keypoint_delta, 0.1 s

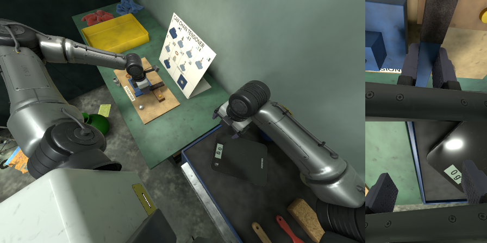R 170 437 179, 0 100 0, 63 0 -78, 94. L -214 568 449, 1 100 1, 48 0 -88, 23. Base. Camera 638, 0 92 40, 100 0 0

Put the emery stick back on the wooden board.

R500500500 L489502493494500506503500490 B500500500
